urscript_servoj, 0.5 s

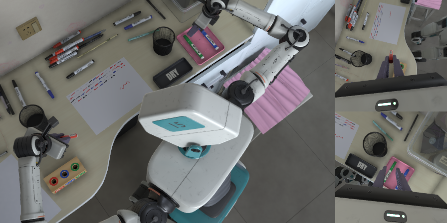R joints 97 101 -89 115 -86 82 8, 365 -473 881, 24 9 -97, 10 -99 -7, 34. L joints 113 60 -101 105 -61 78 -38, 445 203 961, 4 -40 -92, -99 -15 2, 14. Torso joints 273. Base. Camera 15 337 2335, 14 -30 -94, -80 -60 7
servoj([1.6881, 1.7676, -1.5581, 2.0082, -1.5047, 1.4379, 0.1479]) # right
rq_move(186) # right
servoj([1.9772, 1.0528, -1.7627, 1.8352, -1.0712, 1.3588, -0.6562]) # left
rq_move(227) # left
set_torso([0.273])
set_base([0.000, 0.000, 0.0000])

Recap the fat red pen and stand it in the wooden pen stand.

servoj([1.6251, 1.8664, -1.6456, 1.9674, -1.6572, 1.3906, 0.3923]) # right
servoj([2.1049, 1.1142, -1.8621, 1.8758, -1.2736, 1.6610, -0.6215]) # left
rq_move(255) # left
